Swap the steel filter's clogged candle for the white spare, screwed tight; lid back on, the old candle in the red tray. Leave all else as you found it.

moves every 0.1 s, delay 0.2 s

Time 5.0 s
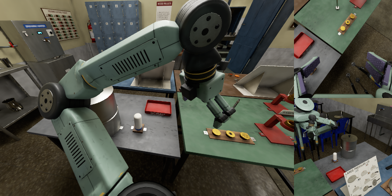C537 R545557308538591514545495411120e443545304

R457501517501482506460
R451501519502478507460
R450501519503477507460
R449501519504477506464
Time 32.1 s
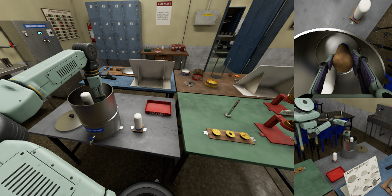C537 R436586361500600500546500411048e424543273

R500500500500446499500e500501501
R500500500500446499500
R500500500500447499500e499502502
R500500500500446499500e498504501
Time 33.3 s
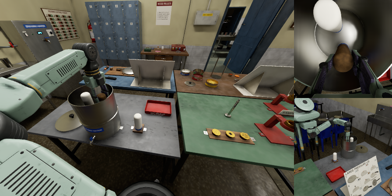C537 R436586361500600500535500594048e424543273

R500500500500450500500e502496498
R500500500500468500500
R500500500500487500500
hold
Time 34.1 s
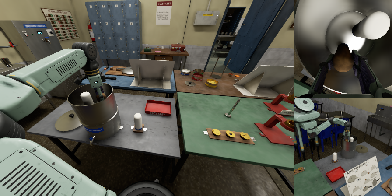C537 R436585361500600500450500587048e425541272

R500499500500518500500
R500499500500534500500
R500500500500547500500
R500501500500554500500
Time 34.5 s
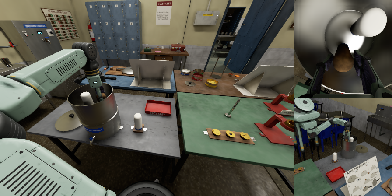C537 R436585361500600500463500593059e425542272

R500500500500556500500
R501500500500557500500
R500500500500557500500
R500500500500555500500
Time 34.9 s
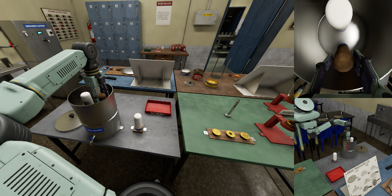C537 R436585360500600500534500594059e423547274

R500500500500556500500
R500500500500555500500e499504502
R500500500500556500500e500499499
R500500500500556500500
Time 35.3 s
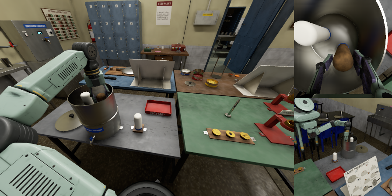C537 R436585360500600500592500540059e421551276

R500500500500557500500e500500499
R500501501500557499500e501497499
R500500500500555500500
R500500500501555500500
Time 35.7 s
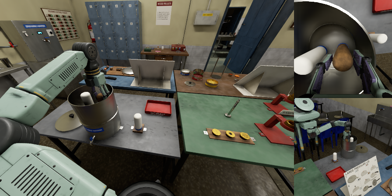C537 R436585360500600500592500461059e421552276

R500500500501556500500e500498499
R500500500500556500500
R500499500500555500500e500500501
R500501500500556500500e501497501
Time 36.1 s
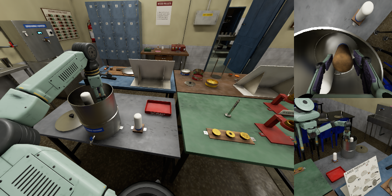C537 R436586361500600500536500407059e421552275

R500501500500556500500
R500499499500555500500
R500499500500554500480e501497501
R500500501500536500500
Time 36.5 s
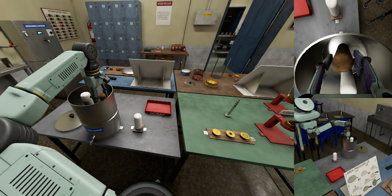C537 R436585361500600500459500409059e421551275

R500500500500517500500e502493498
hold
R500500500500495500500
R500500500500477500500
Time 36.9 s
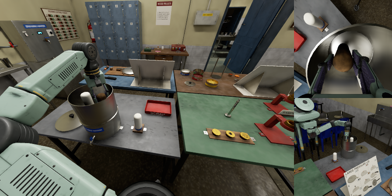C537 R436585361500600500418500443048e422551275

R500500500500458500500
R500500500500448500500
R500500500500447500500
R500500500500445500500
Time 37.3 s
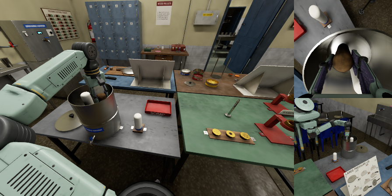C537 R436585361500600500439500421048e422548275

R500500500500447500500
R500501500500446500500
R500501500499447500500e501497499
R500501500499447500500
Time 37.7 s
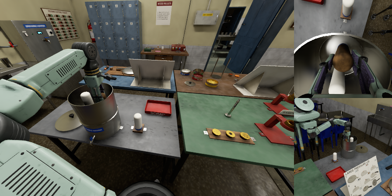C537 R436585361500600500512500401048e424544273

R500501499499446500500e499502499
R500501499499445500500e499503500
R500501499499445500500
R500501499499445500500e500501500
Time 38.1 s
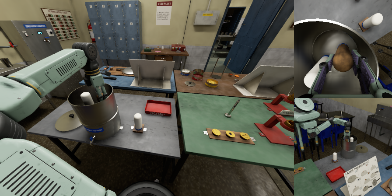C537 R436585361500600500577500436048e424542273

R500501499499446499500
R500501499499446499500e499503501
R500501499500446499500e498503500
R501501499500446499500
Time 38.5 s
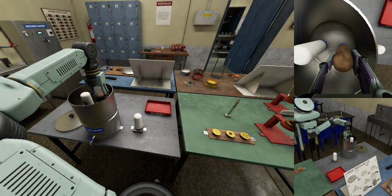C537 R436585361500600500600500509048e425542272

R501501500500446499500e499502501
R501501500500446499500
R501501500500446499500e498504501
R501501500500445499500e498504500
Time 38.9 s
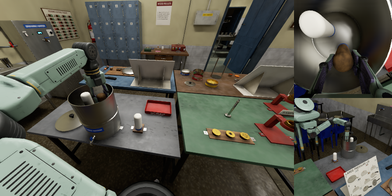C537 R436585361500600500565500576048e425542273

R501501500500447499500
R501501500500446499500e499502500
R501501500500449500500e499503500
R501500500500460500500
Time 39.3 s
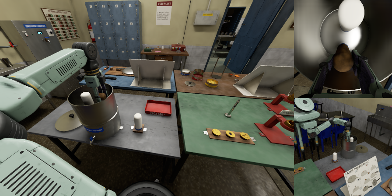C537 R436585361500600500492500600048e425541273

R501498500500473500500
R500497500500480500500
R500495500500481499500
R500493500500481499500e500500501
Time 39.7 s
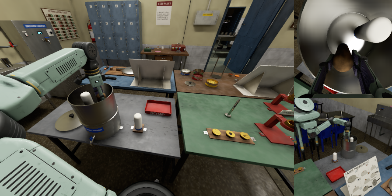C537 R436585360500600500438500579048e425541272

R500492500500482500500e498505503
R500494500500489500500e498505503
R500497501500496500500e499503501
hold
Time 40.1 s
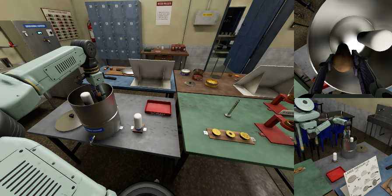C537 R436583360500600500419500559048e425540273

R500499500
R500498499
R500489499
R501477500501501501500
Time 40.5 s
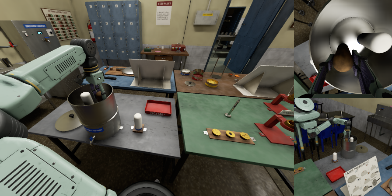C537 R436582361500600500417500556048e425541273

R502462499504504504500e504493501
R504453497506508508500e502497500
R505453495508512512500e500498497
R506456495510514515500e499499496
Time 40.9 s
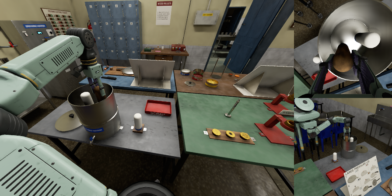C537 R436571360497600504420495559048e427539273

R507458495510515517500e499498494
R509462497509516518500e501496496
R518470503507517517500e505493501
R528481511505518515500e507496511
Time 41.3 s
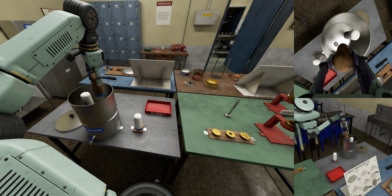C537 R439553358477595520437470572048e426538271

R539492521503519512500e510498521
R545502527501519510500
R549506529500520510500
R548507528499519510500e517502532
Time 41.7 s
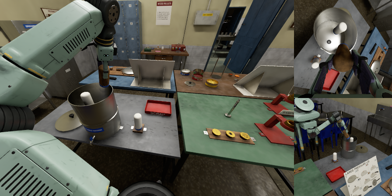C537 R452546364466588534466455582048e429536275

R547509528499518510500e519503534
R547513529499518510500
R546517528499517512500
R544521525498516512500
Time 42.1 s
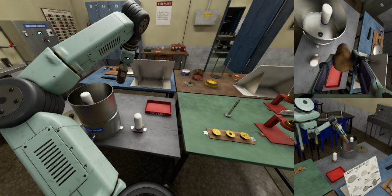C537 R472550376463583542496454589048e437536289

R541528524497514513500
R539533523497513513500
R534537521497511512500
R532541519497510512500
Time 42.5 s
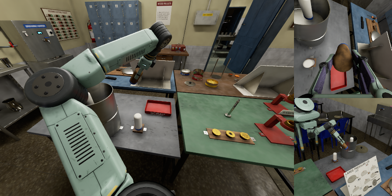C537 R490560387458578547523459588048e447535300

R529544517496509512500
R528545516496508512500
R528546517496507513500
R527545516496507512500
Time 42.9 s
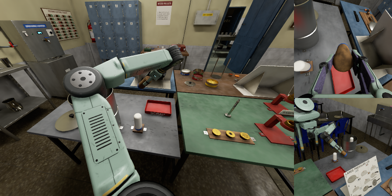C537 R503577395451572549542470586048e457539311

R527546516495507512500
R527545516495507512500
R526544516495506512500
R525541514495506511500
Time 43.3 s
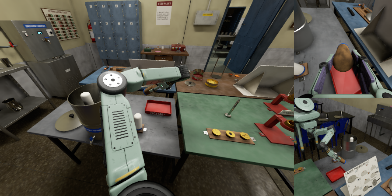C537 R514596402444566549554485583048e471546322

R519532511496505509500e530516512
R512521507498503506500e521510507
R505509504e510504503
hold
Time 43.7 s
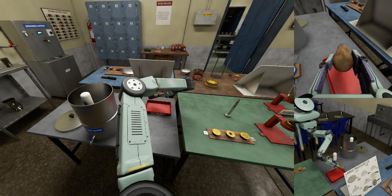C537 R524612407438561550562499579048e486555330

R500500500500500500500
hold
R500501500
R500510500
R499520500
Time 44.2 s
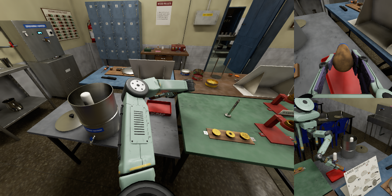C537 R525613408438560550562500578048e488556331

R499530500
R500533500501500501504
R501531499
R502524498
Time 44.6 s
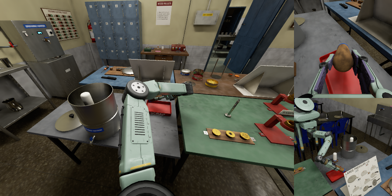C537 R525621408438560550562500578048e489560332

R506519495
R510518491
R512520490
R511521492
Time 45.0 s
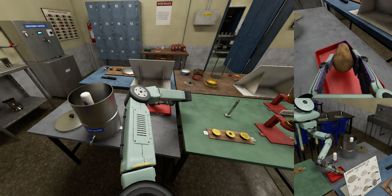C537 R526632407437559550562500579048e491566333

R509521493
R507519495499501499510
R504512497
hold
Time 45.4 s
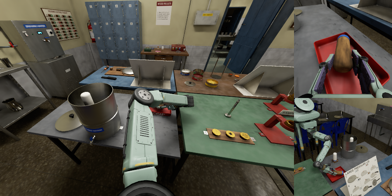C537 R530640404436559550562500579048e494571334

hold
hold
R500500500
hold
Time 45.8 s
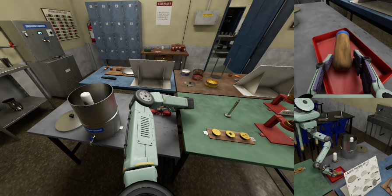C537 R531643403437560550562500578059e495573334

hold
R500490500
R500479499500500500507
R497465497499499498500
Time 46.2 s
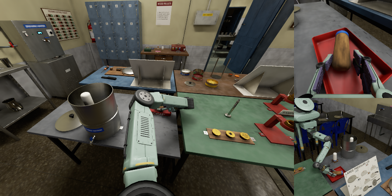C537 R531643403437560550563500578058e494573334

R492459493498499496500
R484459485495499492500
R476464476493498488500
R470467471491497486500
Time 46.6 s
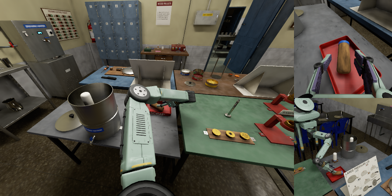C537 R529629401440563549562499578066e490565333

R469470470490497485500
R468470469489496484500
R468472468489496484500
R466476466489496484500
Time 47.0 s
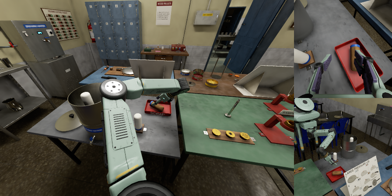C537 R517615389453580538559496580065e469555325

R465482465488496483500
R464490464487495483500
R463497463486495482500
R464504463486495483500
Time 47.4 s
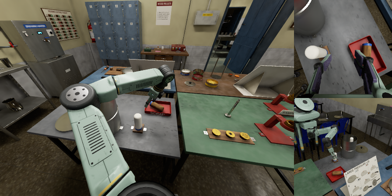C537 R503606375473593523554495584065e448552312

R467508467487496484500
R476508475490497488500e476511472
R483506482493498492500e485499477
R491503491496499496500e494495488
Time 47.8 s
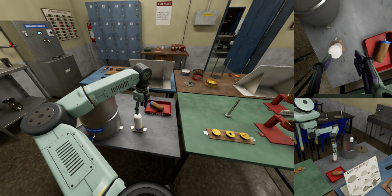C537 R489607360495600505548498587065e430560296

hold
R499501500499499500500
hold
hold
